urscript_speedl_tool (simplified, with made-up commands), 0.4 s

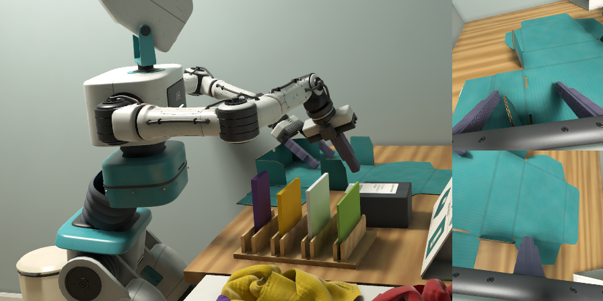R 298 480 1765, 45 87 20, 84 -34 -42, 0. L 253 532 2078, 68 64 -35, -46 1 -89, 128. Base. Camera 552, -2 23 97, 100 8 0

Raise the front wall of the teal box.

right: speedl(in_tool([0.000, -0.012, -0.002, 0.01, 0.00, -0.01]), a=5)
right: rq_move(255)
left: speedl(in_tool([-0.003, -0.002, 0.003, -0.04, 0.01, -0.05]), a=5)
left: rq_move(0)
set_base([0.000, 0.000, 0.000])
